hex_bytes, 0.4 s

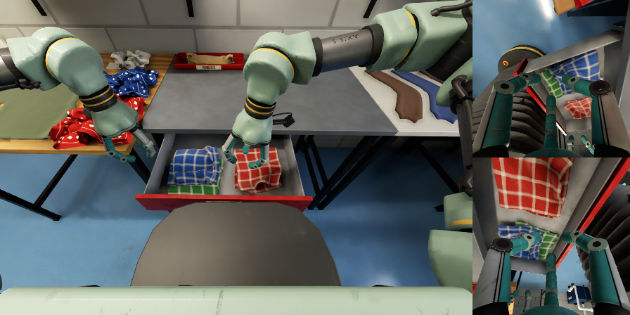R 22 373 289, -16 99 -4, -21 -8 -97, 40, tips 0 -28 146, 24 14 147, -24 14 146. L -260 374 308, 13 99 -7, -12 9 99, 40, tips 0 28 147, 25 -14 146, -24 -14 147. Base. Head 0 52. Camera 1201, 0 79 61, 100 0 0

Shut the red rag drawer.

80F82E7EA8097FC7FEB7C8008008008008008008008008007FB7CE7EA7F6801801B68800800800800800800800800800387758806800800
